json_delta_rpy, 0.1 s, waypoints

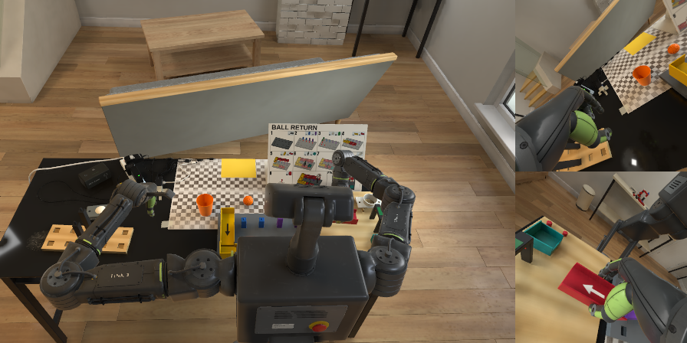R 477 -259 95, -1 0 -100, -99 11 1, 46, tips 15 16 124, 24 76 125, 6 77 125, -9 40 60, -21 39 54. L 403 423 227, 1 0 -100, -100 0 -1, 19, tips 15 -23 124, 15 -70 125, 7 -43 74, -10 -40 66, -22 -39 59. Base. Camera -424 151 1247, 70 -6 -71, -4 -100 5

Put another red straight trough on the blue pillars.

{"right": {"position": {"x": 0.8, "y": 20.0, "z": 20.0}, "rotation": {"roll": -0.1, "pitch": 0.0, "yaw": -12.0}, "grip": 0.34, "thumb": {"thumb_x": 2.4, "thumb_y": 32.1, "thumb_z": -8.3}, "index": {"index_x": -1.5, "index_y": -16.3, "index_z": -3.0}, "middle": {"middle_x": -0.6, "middle_y": -16.4, "middle_z": -5.1}, "ring": {"ring_x": 0.0, "ring_y": 1.0, "ring_z": -2.0}, "little": {"little_x": 0.0, "little_y": 1.0, "little_z": -2.0}}, "left": {"position": {"x": -0.6, "y": -0.3, "z": -0.4}, "grip": 0.19, "thumb": {"thumb_x": 0.1, "thumb_y": 0.0, "thumb_z": -0.6}, "index": {"index_x": 0.1, "index_y": -0.1, "index_z": 0.7}, "middle": {"middle_x": 0.0, "middle_y": 0.0, "middle_z": 0.1}, "ring": {"ring_x": -0.1, "ring_y": -0.1, "ring_z": 0.0}, "little": {"little_x": 0.2, "little_y": 0.1, "little_z": 0.1}}, "base": {"forward": 0.1, "left": 0.5, "turn_left": 0.0}}
